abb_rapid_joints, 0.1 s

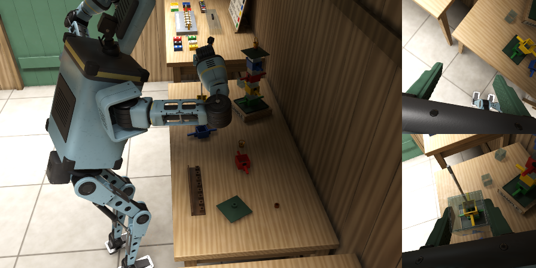R joints 116 40 -75 113 -97 56 19, 523 -34 1127, 40 65 -65, 84 -53 -1, 47. L joints 151 83 -78 125 106 -108 -136, 356 396 1223, 44 -1 -90, -1 -100 0, 80. Torso joints 433. Base. Camera -293 -1408 1968, 39 69 -61, 86 -50 -1
T_ROB_R: MoveAbsJ [115.6,40.3,-75.2,113.0,-96.5,56.5,19.1], vmax, fine, tool0;
T_ROB_R: g_MoveTo 47.3;
T_ROB_L: MoveAbsJ [151.4,82.8,-77.7,124.6,105.5,-108.2,-135.7], vmax, fine, tool0;
T_ROB_L: g_MoveTo 80.3;
Set_torso [433.0];
Set_base [0.0,0.0,0.0];

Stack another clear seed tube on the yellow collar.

T_ROB_R: MoveAbsJ [119.4,33.0,-75.4,106.3,-94.7,57.7,19.3], vmax, fine, tool0;
T_ROB_R: g_MoveTo 37.5;
T_ROB_L: MoveAbsJ [151.4,82.8,-77.6,124.5,105.6,-108.2,-135.7], vmax, fine, tool0;
Set_base [-0.1,0.0,0.0];
